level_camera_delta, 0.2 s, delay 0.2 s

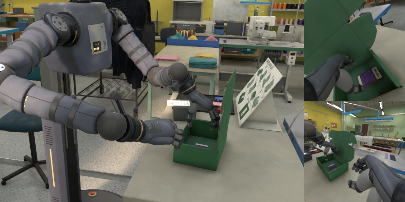R 48 409 801, 22 75 62, 94 -32 5, 34, tips 15 22 124, 21 71 125, 4 72 125, -12 72 122, -27 74 109. L 197 468 1034, 0 100 0, -94 0 33, 70, tips 15 -5 125, 21 -89 125, 4 -90 125, -12 -90 121, -28 -92 108. Base. Camera 591, 1 34 94, 100 -2 0

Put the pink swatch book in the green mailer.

R500500501500500500499t500500500i500500500m500499500r500501500l500500500 L531485588498471500509t500505500i500495500m500495500r500495500l500496498 B500500500
